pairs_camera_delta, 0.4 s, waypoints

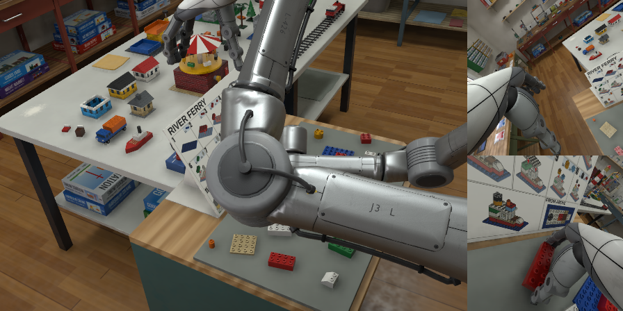R 133 68 1441, 6 81 59, -16 -58 80, 97, tips 10 -3 134, 26 108 136, 6 112 134, -11 44 72. L -42 -172 827, 6 80 60, 90 21 -37, 104, tips 9 10 133, 25 -112 135, 6 -113 135, -11 -113 131. Base. Camera 957, -6 -80 -60

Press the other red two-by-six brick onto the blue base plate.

R: position x=+1 y=+5 z=+3 rotation rx=-1.1 ry=+0.1 rz=+0.0 grip=-14 thumb thumb_x=+0 thumb_y=-2 thumb_z=+0 index index_x=+0 index_y=+2 index_z=+0 middle middle_x=+1 middle_y=-16 middle_z=+1 ring ring_x=+0 ring_y=+0 ring_z=+0 | L: position x=+0 y=-1 z=+2 | base forward=+0 left=+0 turn_left=+0.0
